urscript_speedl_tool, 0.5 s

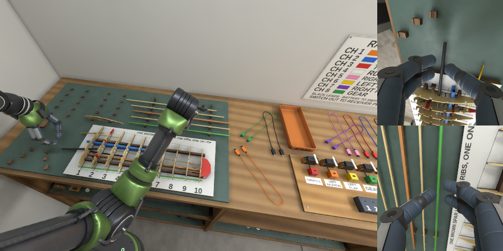R 4 549 446, 4 99 16, 1 16 -99, 9, tips 0 -14 146, 12 12 147, -12 13 147. L -492 560 362, 14 97 -20, 16 18 97, 12, tips 0 15 145, 12 -14 146, -12 -15 147. Base. Camera 650, 3 79 62, 100 -4 0

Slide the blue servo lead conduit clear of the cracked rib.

speedl(in_tool([-0.100, 0.044, -0.015, 0.08, 0.08, -0.65]), a=5) # right
rq_move(236) # right
set_thumb([0.000, 0.000, 0.000]) # right
set_index([0.000, 0.000, 0.000]) # right
set_middle([0.000, 0.000, 0.000]) # right
speedl(in_tool([-0.042, 0.016, 0.005, -0.08, 0.08, 0.00]), a=5) # left
rq_move(230) # left
set_thumb([0.000, 0.000, 0.000]) # left
set_index([0.000, 0.000, 0.000]) # left
set_middle([0.000, 0.000, 0.000]) # left
set_base([0.000, 0.000, 0.000])
